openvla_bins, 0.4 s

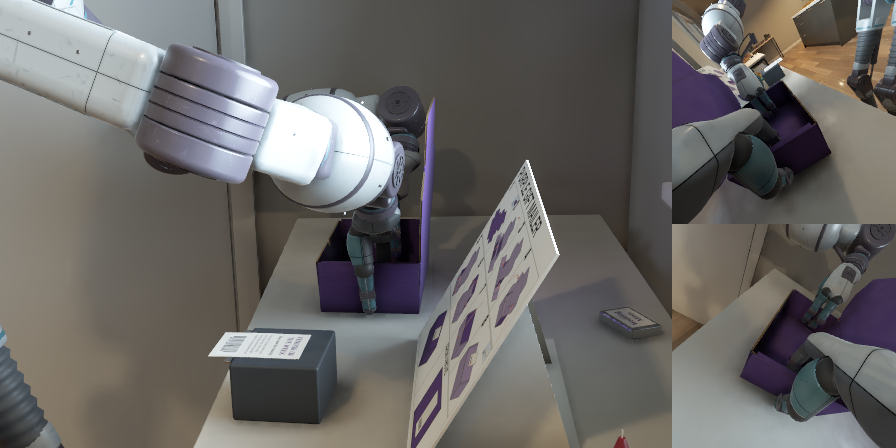R 54 117 1493, 2 98 18, 20 -18 96, 8, tips 21 41 153, 30 69 152, 6 70 153. L 93 37 1708, 4 98 21, 15 -22 96, 4, tips 22 -46 151, 30 -70 154, 6 -71 154. Base. Camera 543, -4 -96 -27

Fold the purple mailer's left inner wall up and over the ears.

127 126 123 128 128 128 44 128 121 128 128 136 129 128 135 129 128 129 129 133 128 128 0 128 129 129 127 127 129 128 128 129 128 128 128
